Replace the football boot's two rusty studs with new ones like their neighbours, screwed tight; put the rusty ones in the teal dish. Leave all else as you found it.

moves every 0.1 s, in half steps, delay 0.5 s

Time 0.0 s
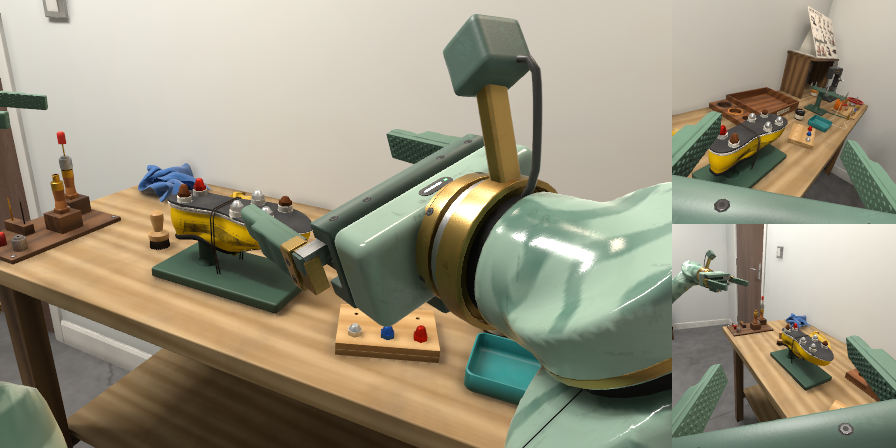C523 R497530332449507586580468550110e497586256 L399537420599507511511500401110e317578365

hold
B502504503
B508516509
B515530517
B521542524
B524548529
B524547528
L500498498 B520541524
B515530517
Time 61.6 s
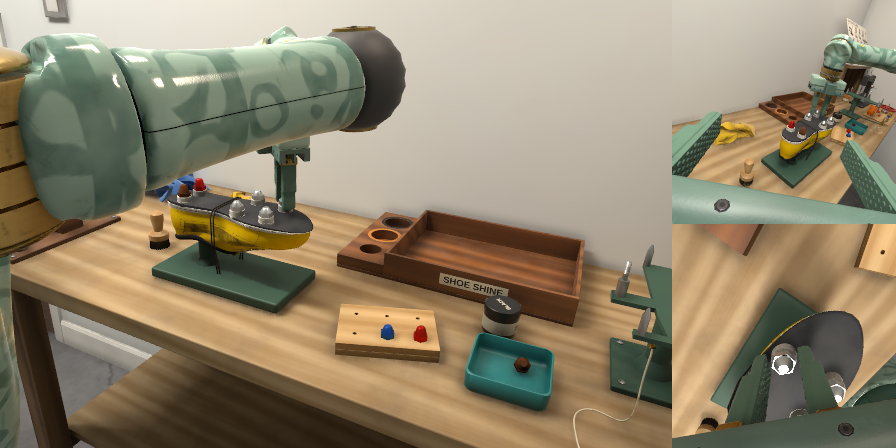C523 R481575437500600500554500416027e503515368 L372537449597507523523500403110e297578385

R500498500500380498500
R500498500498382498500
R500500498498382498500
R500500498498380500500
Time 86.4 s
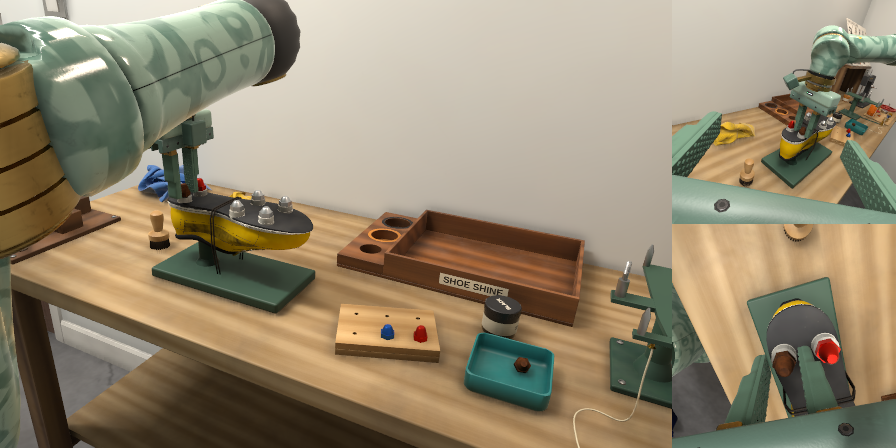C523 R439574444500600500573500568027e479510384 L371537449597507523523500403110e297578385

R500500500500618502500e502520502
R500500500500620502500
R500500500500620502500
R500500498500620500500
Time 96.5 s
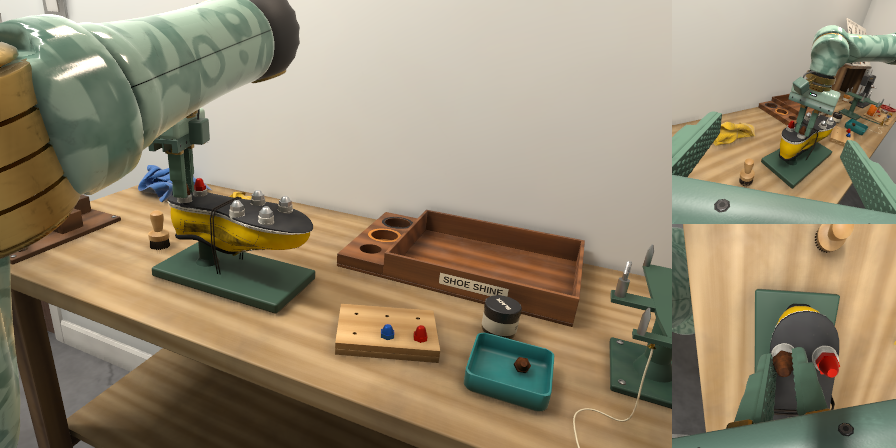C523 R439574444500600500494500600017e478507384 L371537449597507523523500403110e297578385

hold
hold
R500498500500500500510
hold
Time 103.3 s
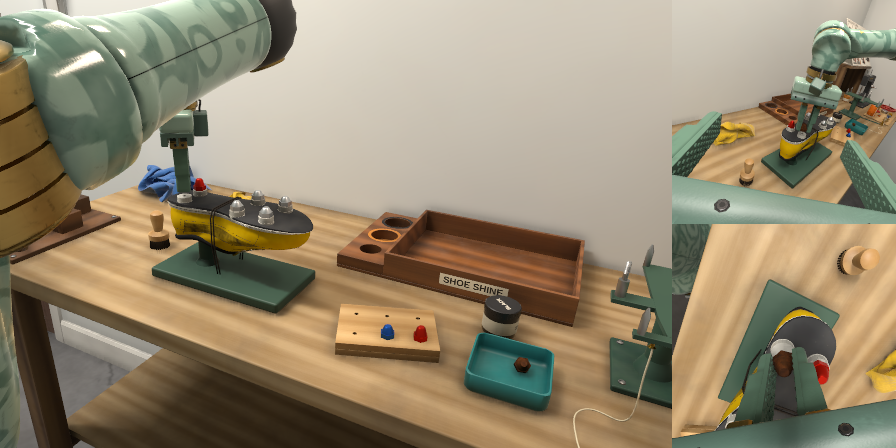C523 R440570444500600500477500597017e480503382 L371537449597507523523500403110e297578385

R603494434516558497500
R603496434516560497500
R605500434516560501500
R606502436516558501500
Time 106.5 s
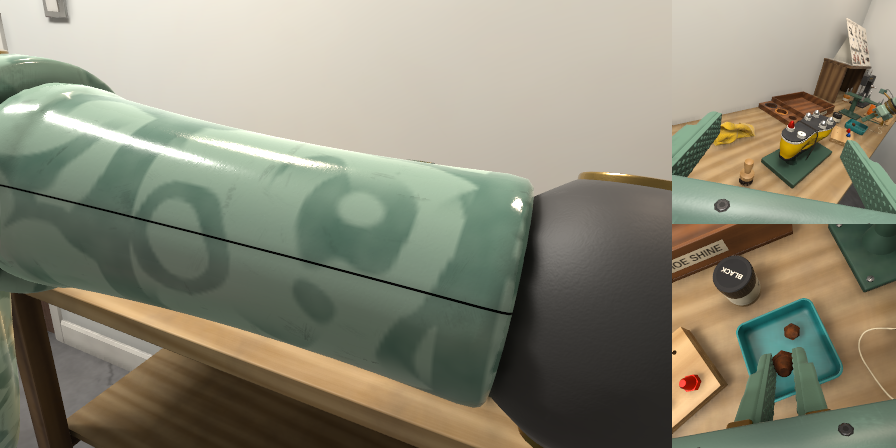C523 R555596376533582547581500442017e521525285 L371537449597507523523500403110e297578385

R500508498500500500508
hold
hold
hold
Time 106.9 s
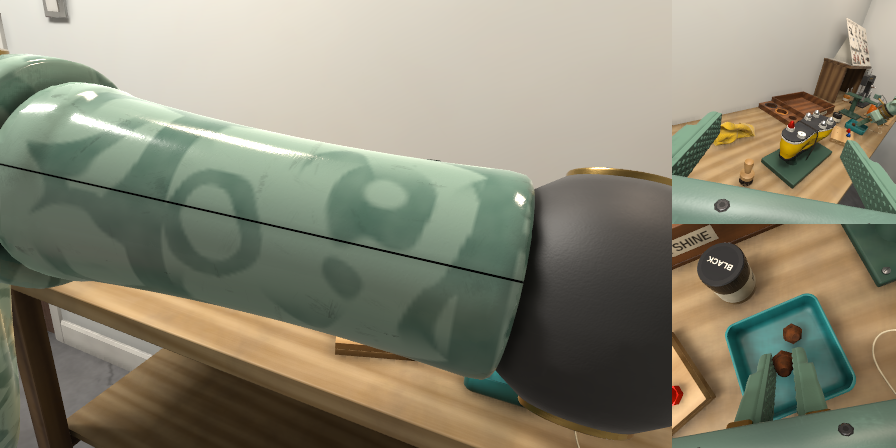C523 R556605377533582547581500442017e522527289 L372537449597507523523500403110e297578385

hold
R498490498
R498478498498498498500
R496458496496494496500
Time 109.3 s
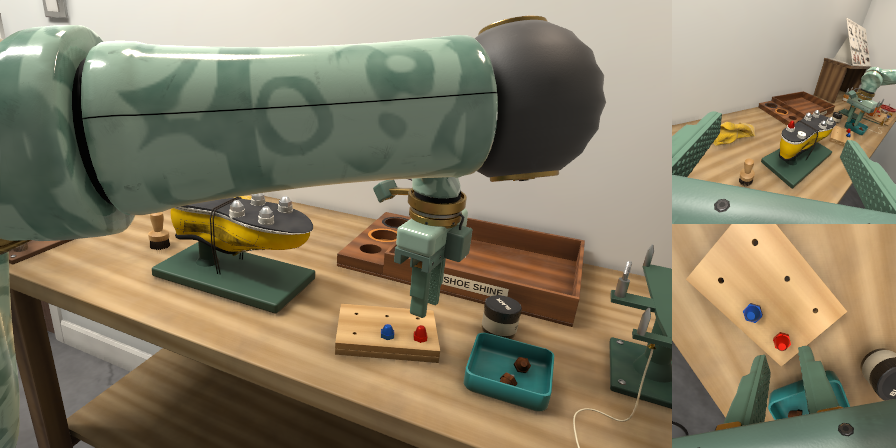C523 R531594393500600500557500582028e525514324 L371537449597507523523500403110e297578384

R500536500
R500532500
R500524498
R500512498500500500472
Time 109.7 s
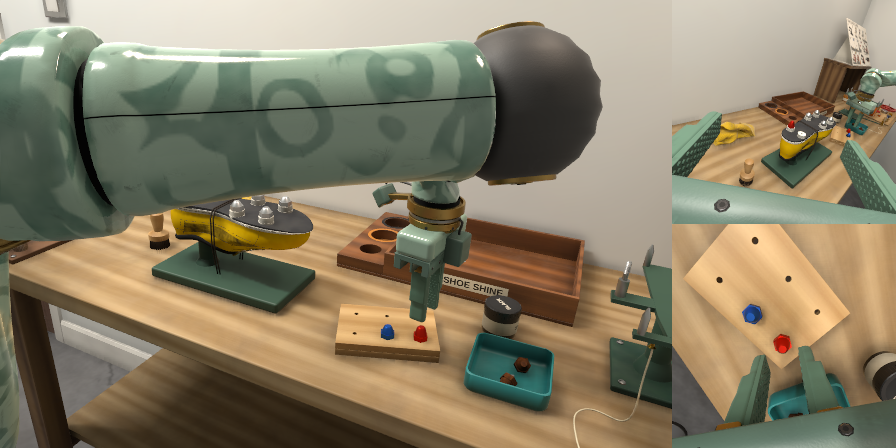C523 R531597392500600500557500582028e525516324 L371537449597507523523500403110e297578384

hold
R500502500
hold
hold
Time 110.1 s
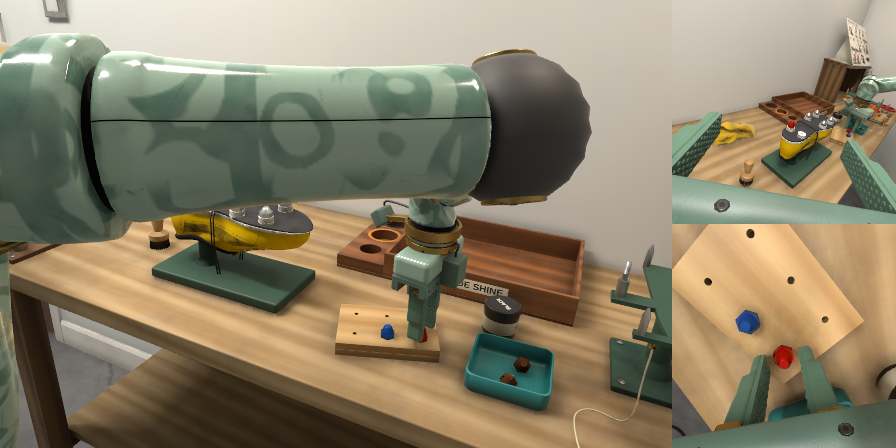C523 R530604392500600500557500582028e525520326 L372537449597507523523500403110e297578384

hold
R500492500
R498480500
R496452500500494498500
R492426503500484498500
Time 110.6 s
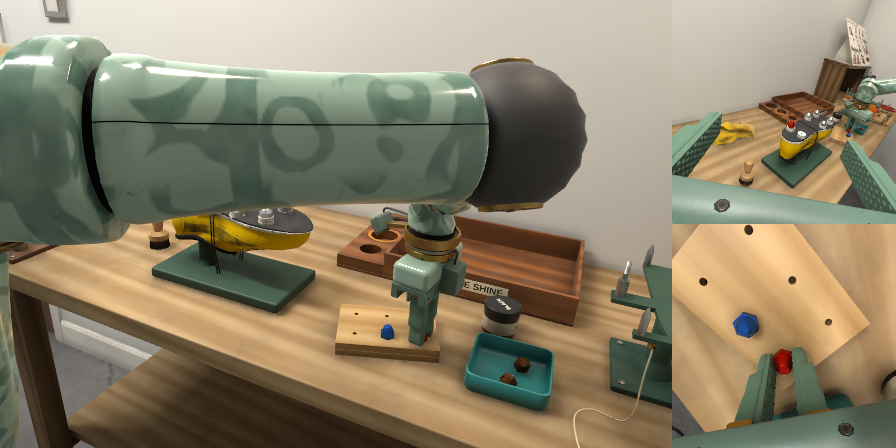C523 R530605392500600500557500582017e525520326 L371537449597507523523500403110e297578384

R477404512500468500500
R460396523498454500500
R440402534498448500500
R425414542498446500500
R411428549498444500500
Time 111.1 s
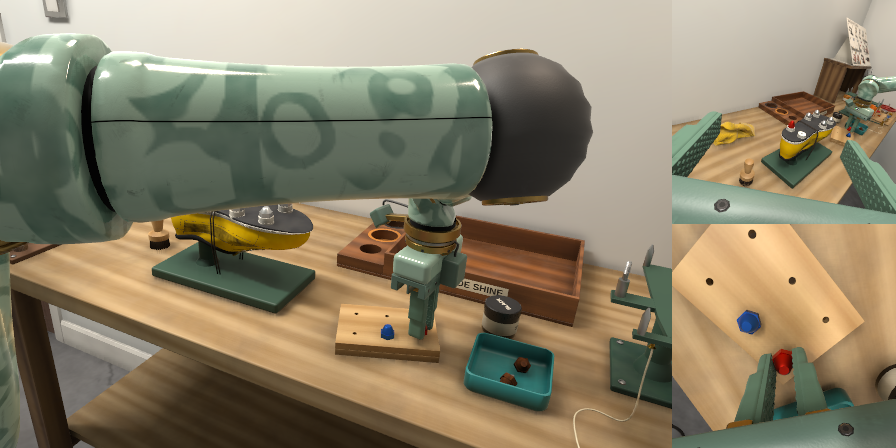C523 R530598392501600500555499584017e525515324 L372537449597507523523500403110e297578384

R404440555500444500500
R400454558500446500500e469462568
R396462558500446500500
R396470560500446500500
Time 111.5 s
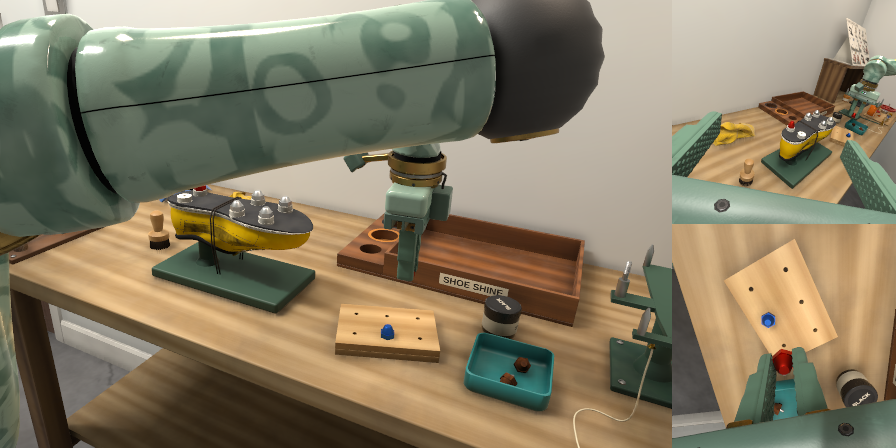C523 R521578398501600500525500597017e523505328 L371537449597507523523500403110e297578384

R394474560500446502500
R394482560500446502500
R392486562500446500500
R392490562500444500500
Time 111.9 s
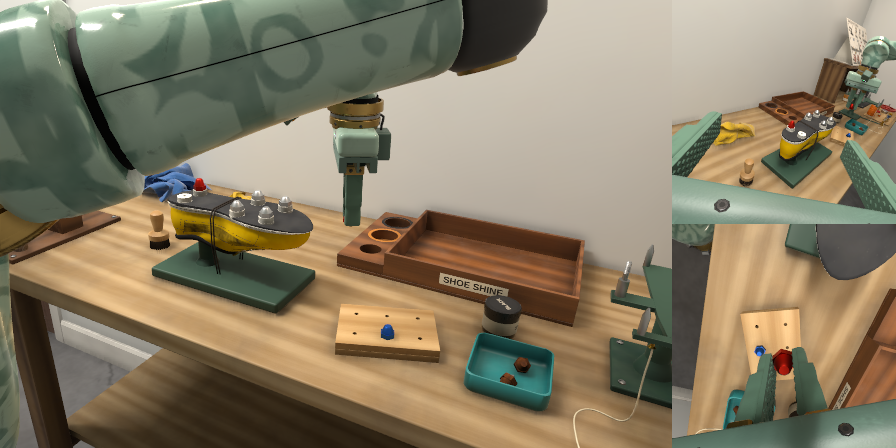C523 R498566411501600500479500598017e517497342 L371537449597507523523500403110e297578385

R394494560500446500500
R394498562502446500500
R394502560502446500500
R404502555502450500500
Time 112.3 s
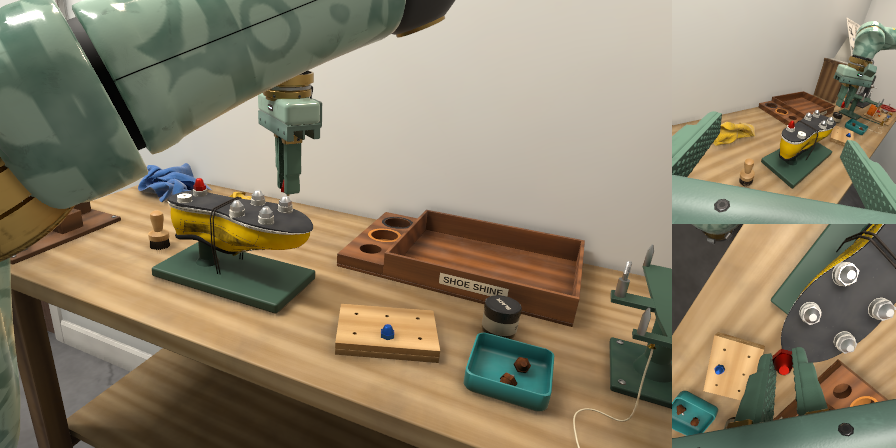C523 R475561424501600499443501582017e505494359 L372537449597507523523500403110e297578385

R419502548502458500500
R444504534502472500500
R467504520502484500500
R487500509500492500500
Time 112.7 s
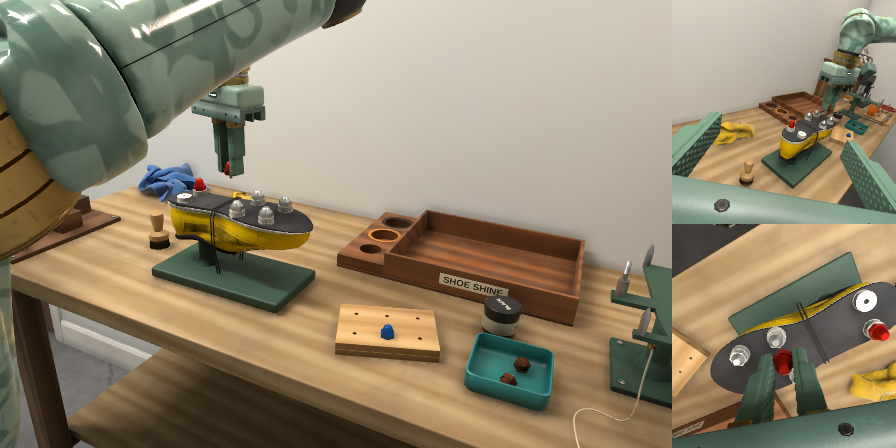C523 R456561435501600499418501557017e488495375 L372537449597507523523500403110e297578385

hold
hold
R502500498
R502502498
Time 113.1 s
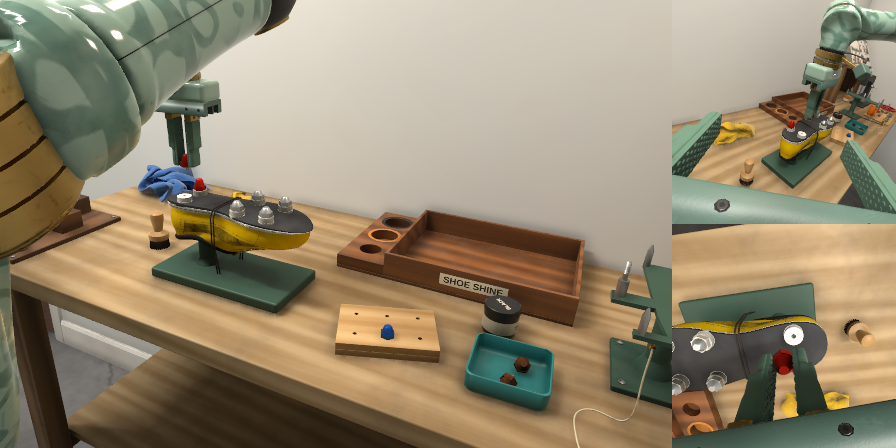C523 R440562444501600500405501532017e476497382 L371537449597507523523500403110e297578385

R502512498
R502524498502500502500
R502532498
R502536498500498500500
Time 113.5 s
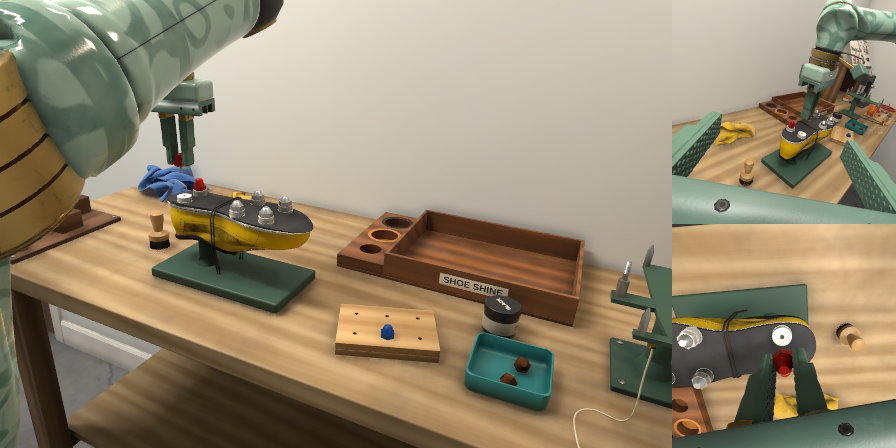C523 R439562445501600500405501531017e475497382 L371537449597507523523500403110e297578385

R502534498500498500500
R500528498
R500520498
R500514500
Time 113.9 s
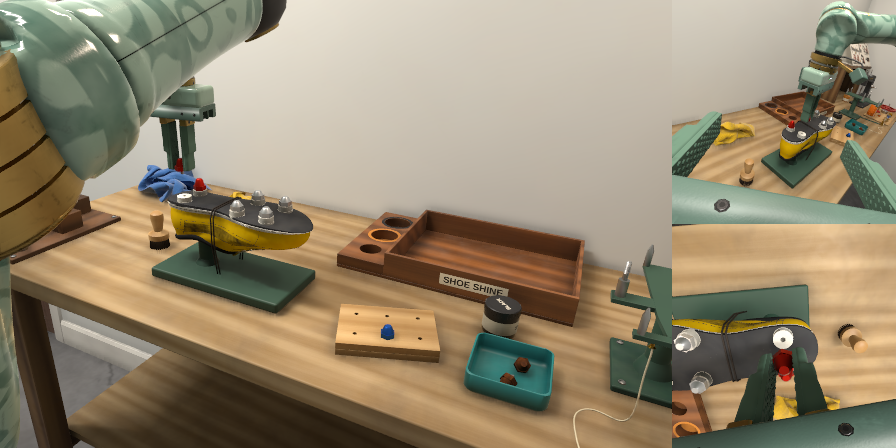C523 R439565444500600500405500531017e477500383 L371537449597507523523500403110e297578385

R500512500
R502510498
R502506498
hold
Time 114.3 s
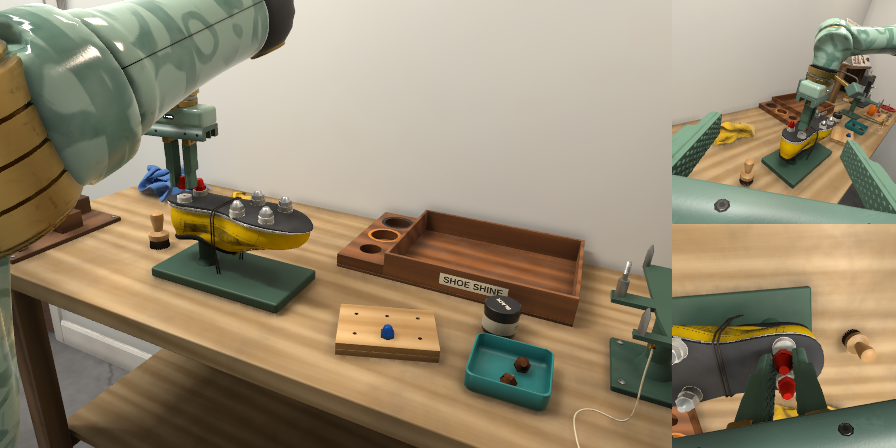C523 R439572444500600500404500530017e478503383 L371537449597507523523500403110e297578385

hold
R502504498500550500500
R502502498500600502500
R502502498500620502500
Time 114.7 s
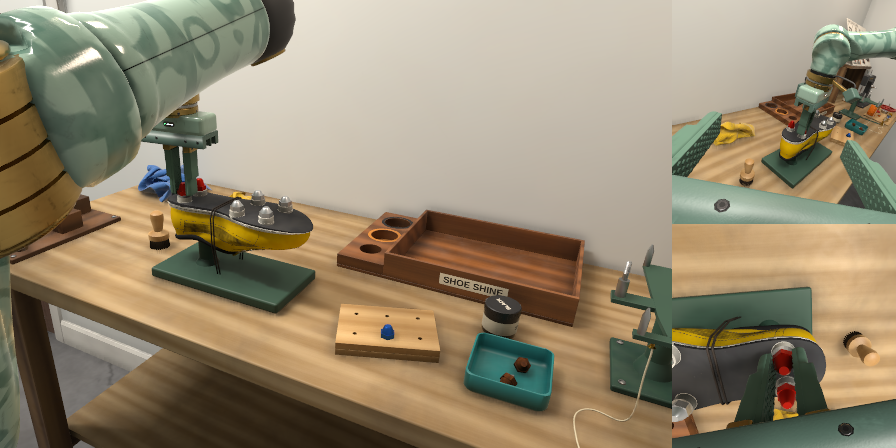C523 R439574444499600501404499530017e478504383 L371537449597507523523500403110e297578385

R502502498500622502500
R502502498500622504500
R502502496500624504500
R502502496500624504500
R502502496500624502500
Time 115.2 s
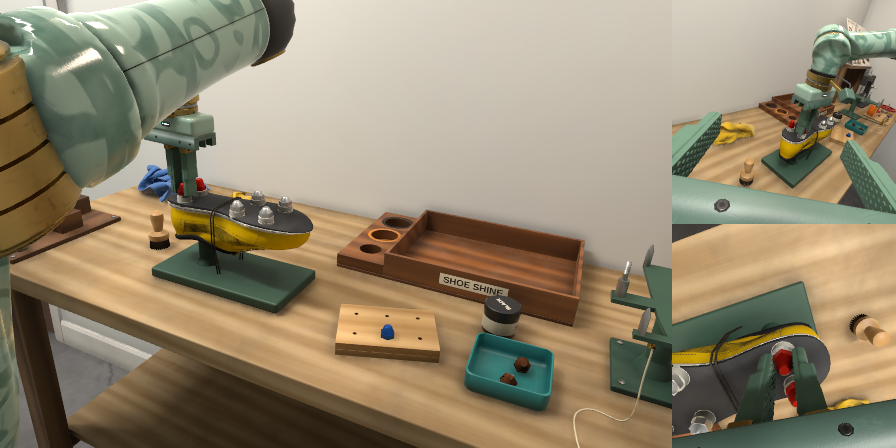C523 R439574444500600501427500569017e478504384 L371537449597507523523500403110e297578385

R502502496500624502500
R502502496500624502500
R502502496500622504500
R502502496500624502500
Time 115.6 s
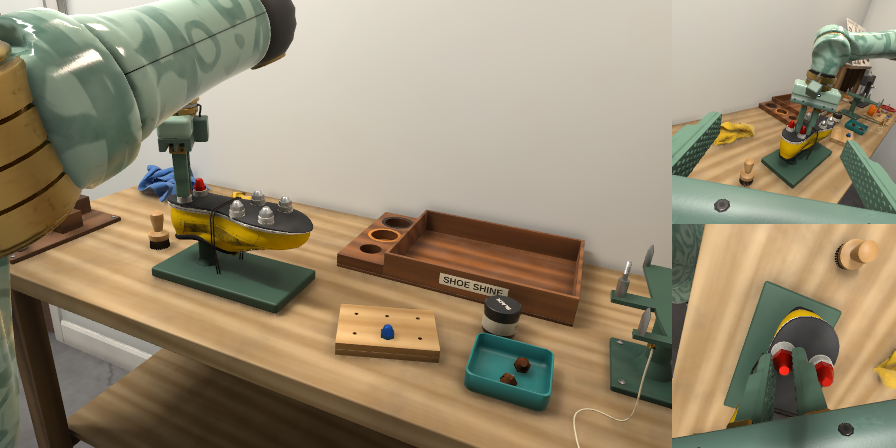C523 R439574444500600500518500598017e478505384 L371537449597507523523500403110e297578385

R502502496500624502500
R502502496500624502500e506516502
R502502496500624502500
R502504498498624504500
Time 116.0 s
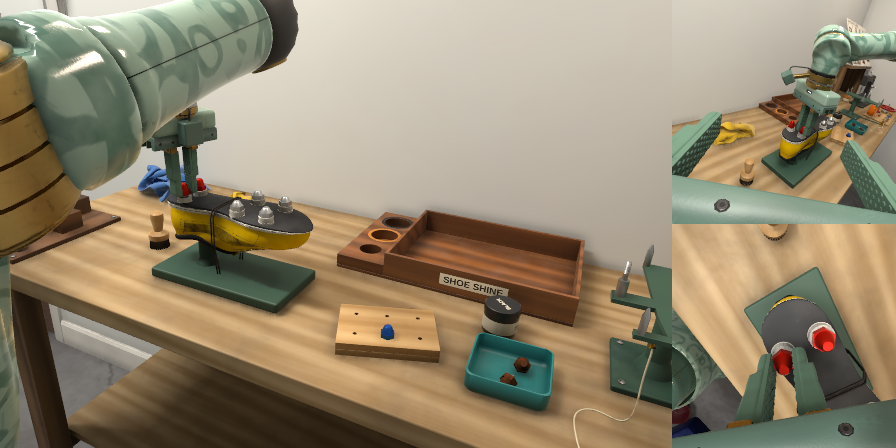C523 R439574444500600500582500558017e479506383 L371537449597507523523500403110e297578385

R502504498500624504500
R502502498500624504500
R502504498500624502500
R502504498500622502500
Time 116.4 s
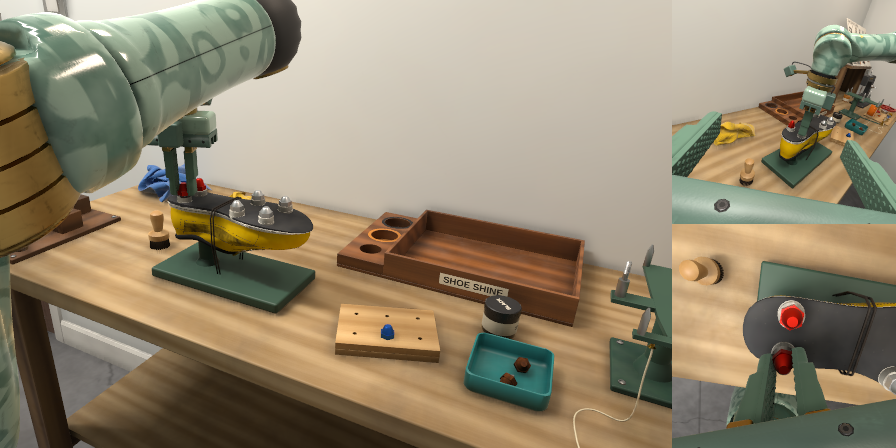C523 R439574444500600501593500462017e480508384 L371537449597507523523500403110e297578385

R502504498500622504500
R502504498500624504500
R502504498500624504500
R502504498500616502500
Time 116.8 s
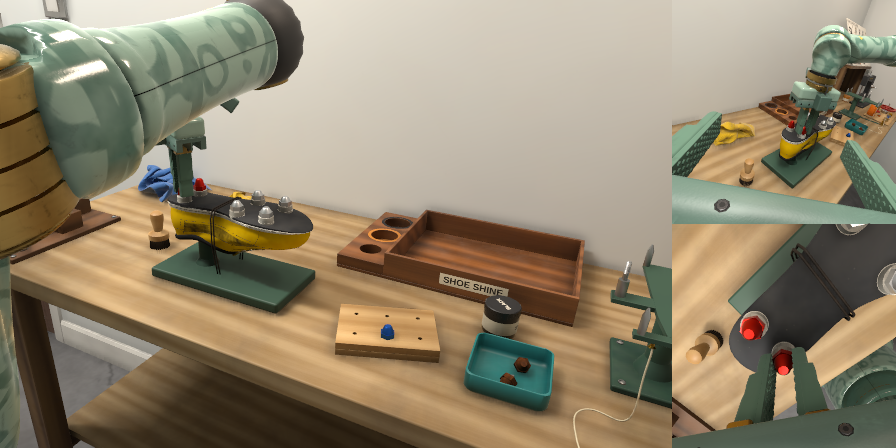C523 R439574444500600501539501408017e480511384 L371537449597507523523500403110e297578385

R502504498500574502500
R502504498500530502500
hold
hold
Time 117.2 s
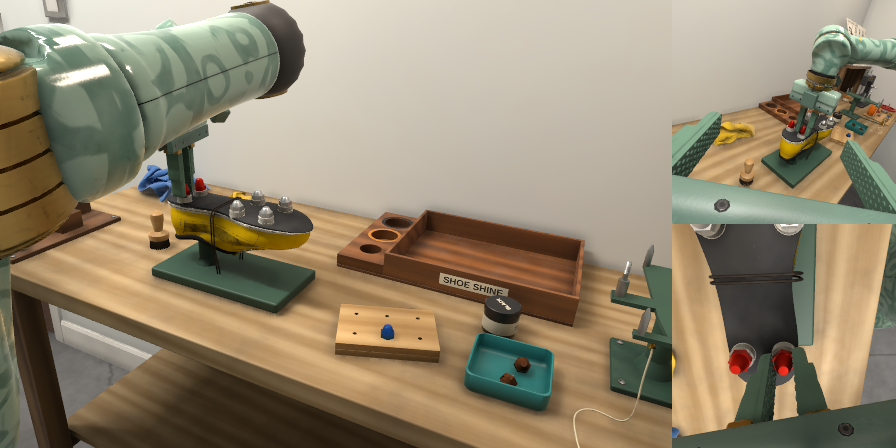C523 R439574444500600501453501412017e480513384 L371537449597507523523500403110e297578385

R502504496498500500510
hold
hold
R500498500
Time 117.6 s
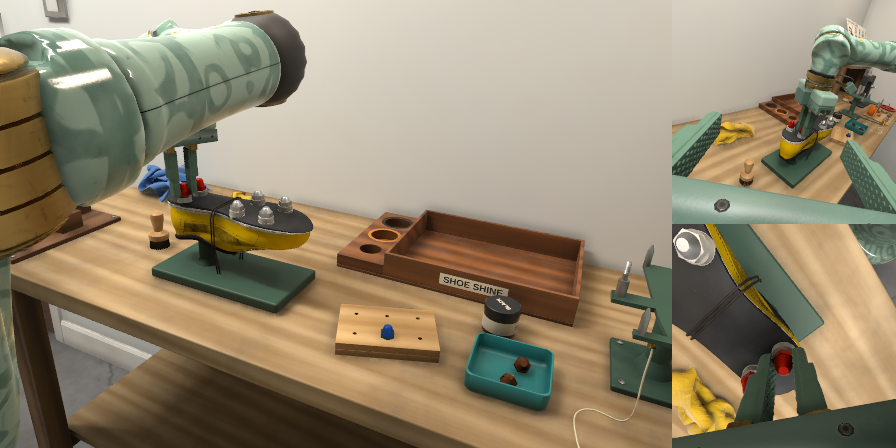C523 R439574444500600501420500440017e481514384 L371537449597507523523500403110e297578385

R500498500500492500500
R500498500500452500500
R500498500500408498500
R500498498500384498500
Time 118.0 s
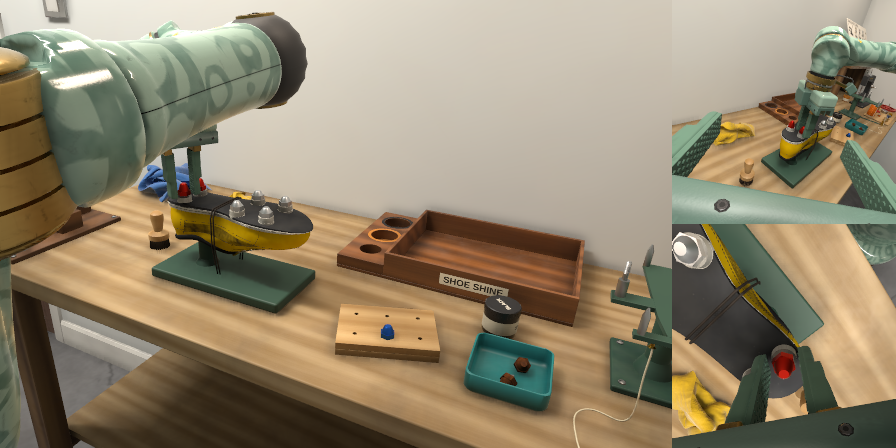C523 R439575444500600500420500440027e481515384 L372537449597507523523500403110e297578385

R500498498500380498500
R500498500500380498500
R500498500500380498500
R500498500500380498500
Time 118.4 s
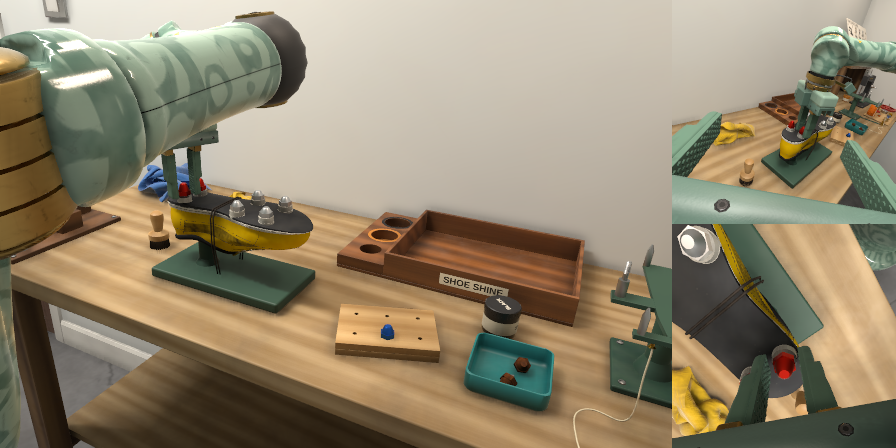C523 R439574444500600500436500423027e480513384 L371537449597507523523500403110e297578385

R500500498500382498500
R500500498500380498500
R498498500500380500500
R500498500500380500500
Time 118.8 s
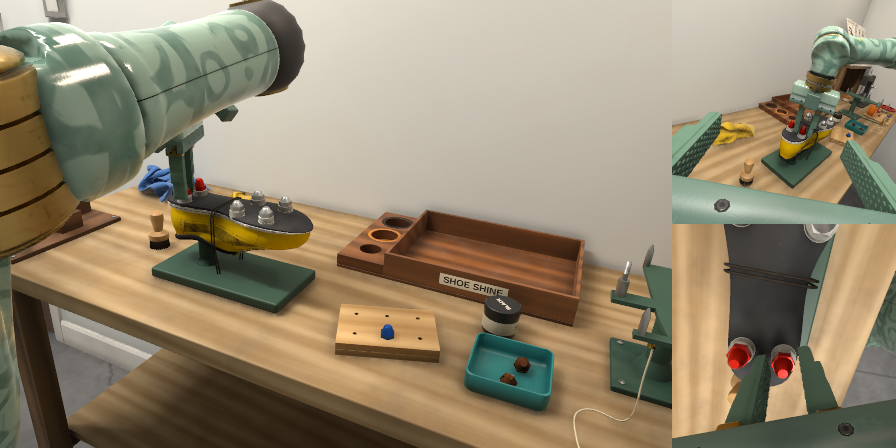C523 R439574444500600500517500402027e480510384 L371537449597507523523500403110e297578385

R500498498500382498500
R500498498502380498500
R500500500502380498500
R500500500500380498500
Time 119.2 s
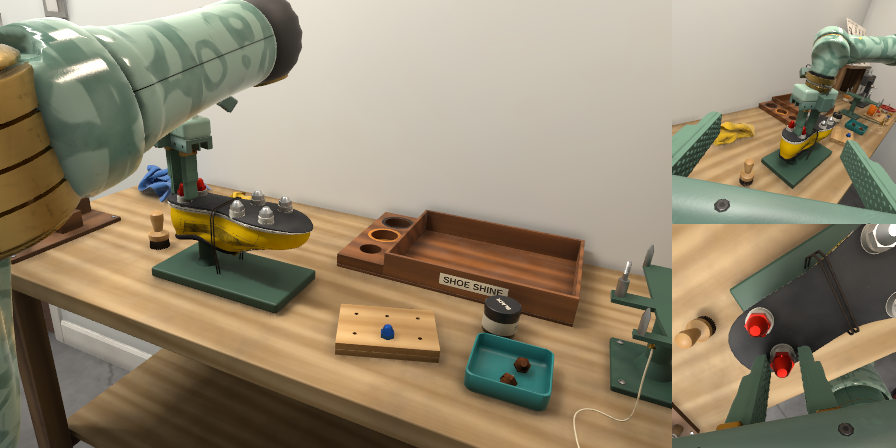C523 R439574444500600500592500460027e479508384 L371537449597507523523500403110e297578385

R498498500500380498500
R500498500500382498500
R500500498500380498500
R500500498500380498500
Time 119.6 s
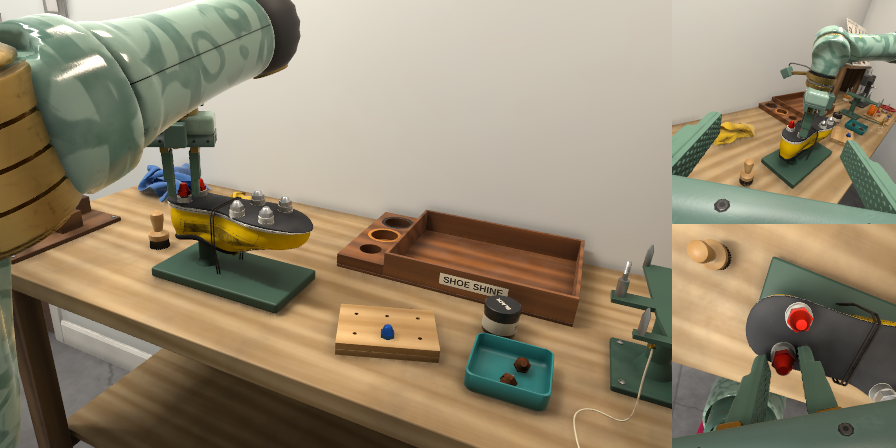C523 R440574444500600501590500544027e479506384 L371537449597507523523500403110e297578385

R500498498500382498500
R500498500500380498500
R500498500500380498500
R500498500500380498500
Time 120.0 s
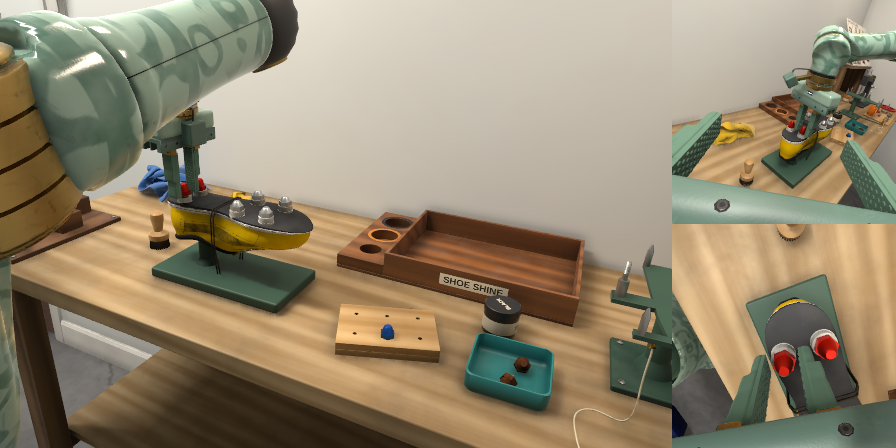C523 R439574444500600500534500594027e478505384 L371537449597507523523500403110e297578385

R500500498500388498473
R500500498500430498500
R500498498500474498500
R502498498
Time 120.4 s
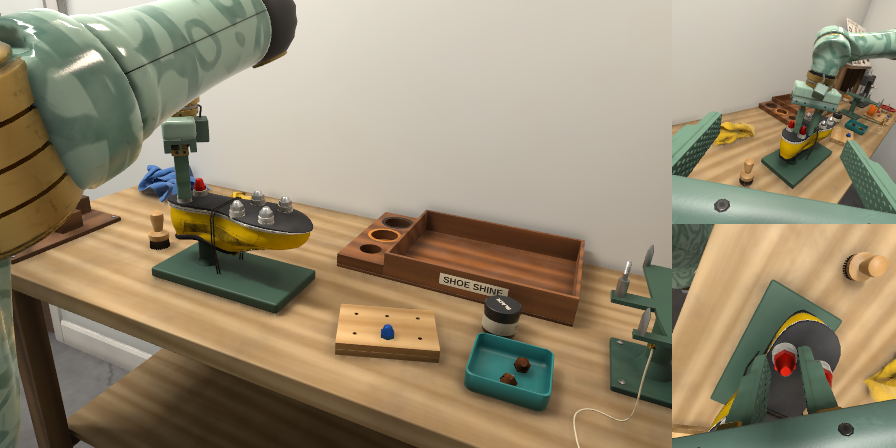C523 R439574444500600500450499587027e478504384 L371537449597507523523500403110e297578385

R502498498500508500500
R502498498500548500500
R502498498500592502500
R502498498500616502500
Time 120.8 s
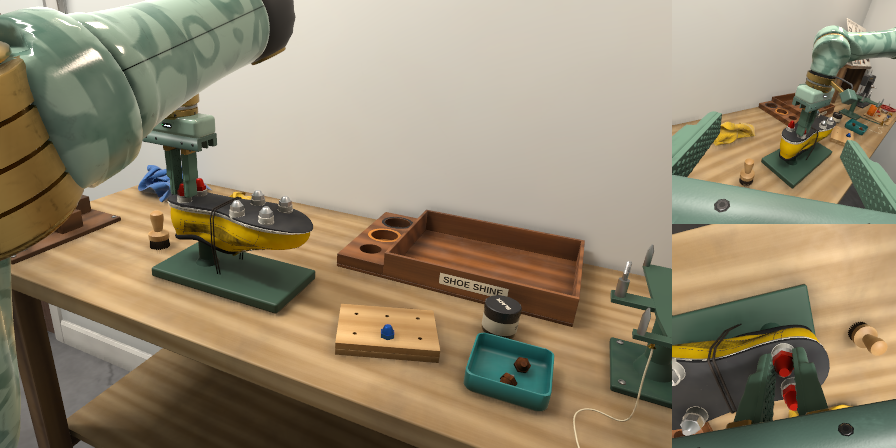C523 R439574444500600500408500540017e477503384 L371537449597507523523500403110e297578385

R502498498500622502500
R502498498500624502500e506512500
R502498498500622504500
R502498498502622504500
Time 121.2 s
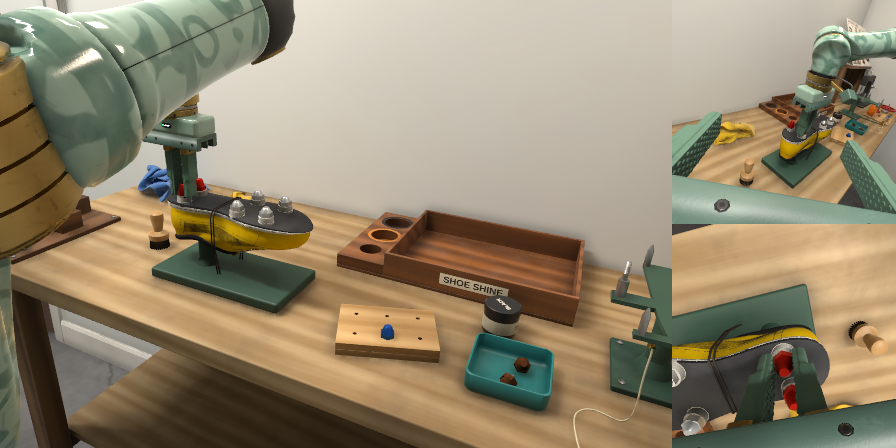C523 R439574444500600500419500559017e477504384 L371537449597507523523500403110e297578385

R502500498502622502500
R502500498500622502500
R502500498500622502500
R502500498500622502500
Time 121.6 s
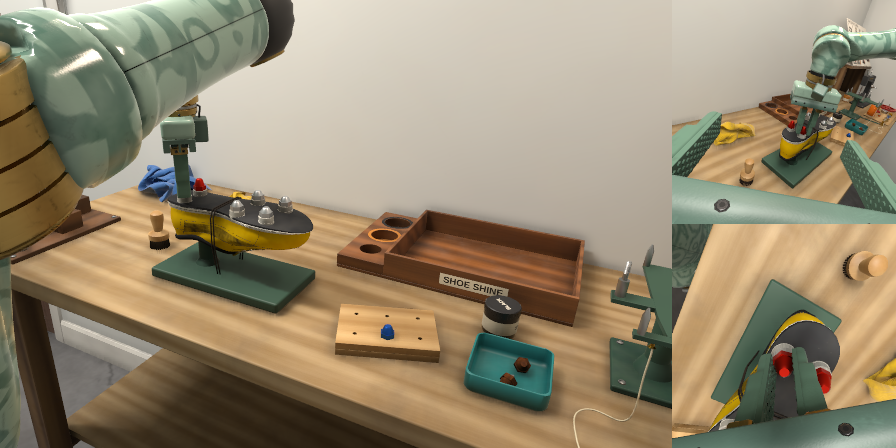C523 R439574444500600500492500600017e478505384 L371537449597507523523500403110e297578385

R502500498500622502500
R502500498500622502500
R502500498500622502500
R502500498500624504500
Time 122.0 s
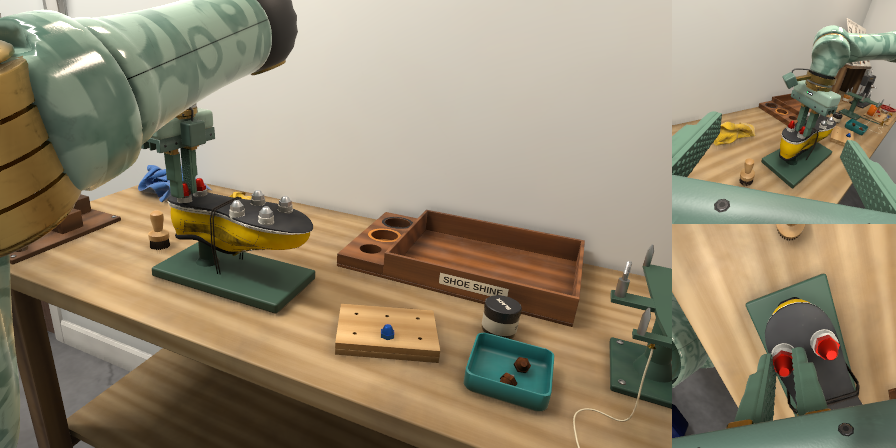C523 R439574444500600500571500570017e478507384 L371537449597507523523500403110e297578385

R502500498502622504500
R502500498500622502500
R502500498500622502500
R502500498500622502500
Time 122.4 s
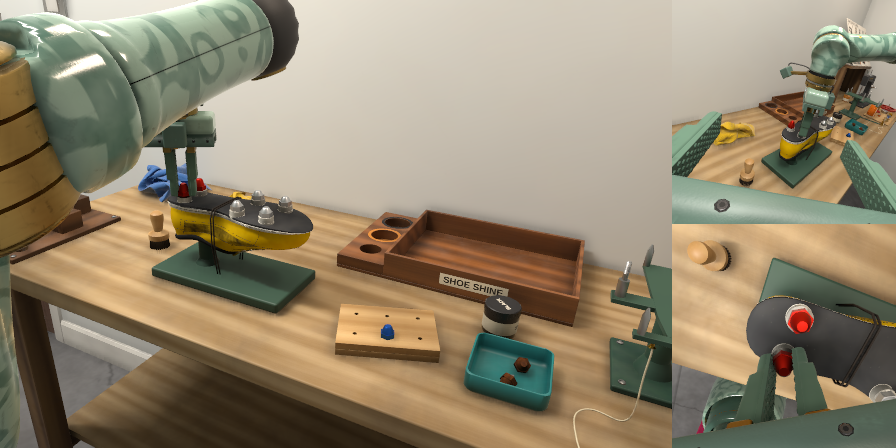C523 R439574444500600500598500480017e479508384 L371537449597507523523500403110e297578385

R502500498500622504500
R502500498500622504500
R502500498500622502500e508520497
R502500498500622502500
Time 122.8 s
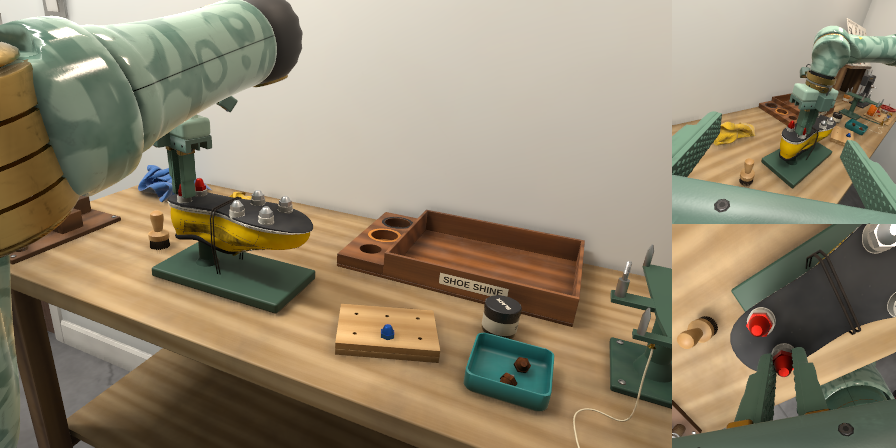C523 R439574444500600500556500417017e479510384 L371537449597507523523500403110e297578385

R502500498500614502500
R502500498500574502500
hold
hold
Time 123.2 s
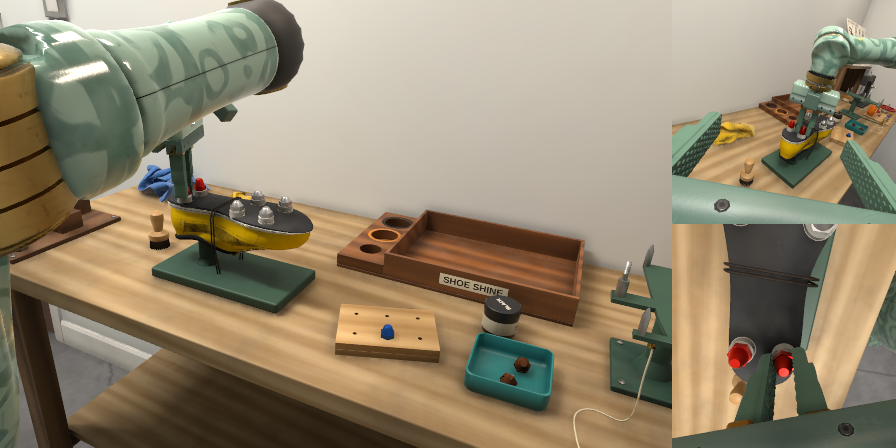C523 R439574444500600500473500404017e480512384 L371537449597507523523500403110e297578385

hold
R502500498500502500510
hold
hold
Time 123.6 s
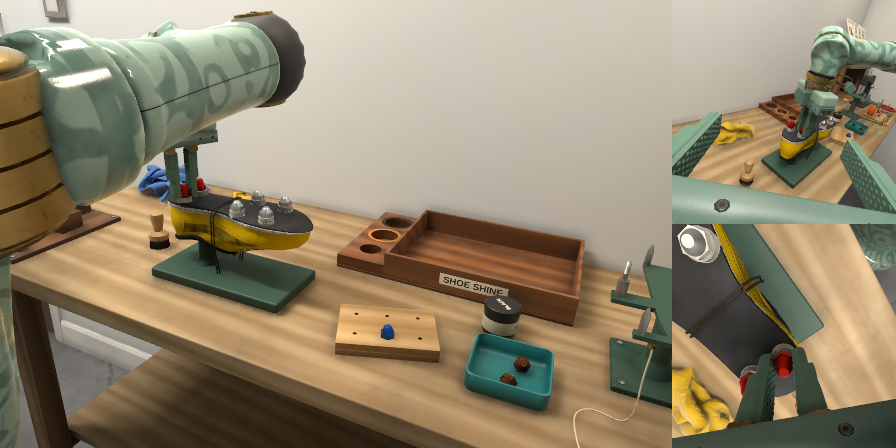C523 R439574444500600500420500439017e480515384 L371537449597507523523500403110e297578385

hold
R500498500500472500500
R500498498500426500500
R500498498500394498500
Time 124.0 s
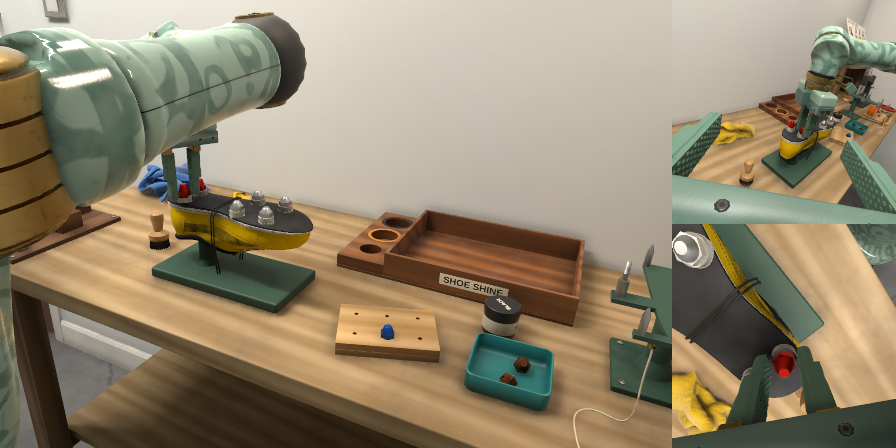C523 R440574444500600500420500440027e480515384 L372537449597507523523500403110e297578385

R500500500500384498500
R498498500500380498500
R500498500500380498500
R500498498500380498500
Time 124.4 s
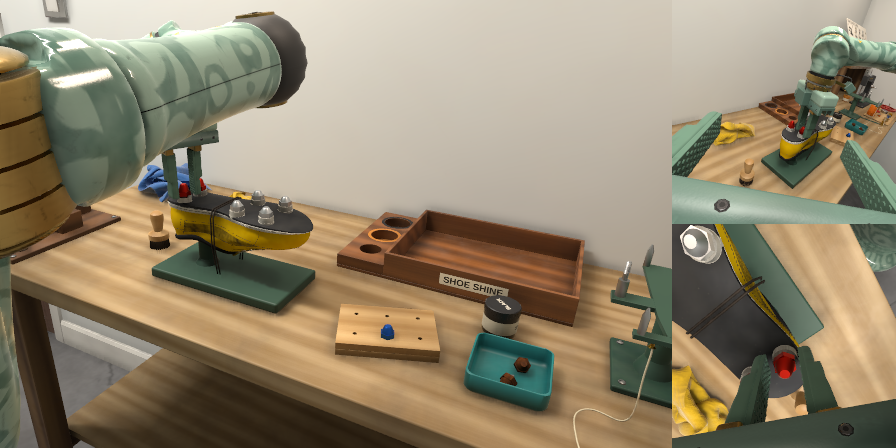C523 R440574444500600500436500423027e481514384 L371537449597507523523500403110e297578385

R500498498500380498500
R498500500500380498500
R500500500500380498500
R500498500500380498500
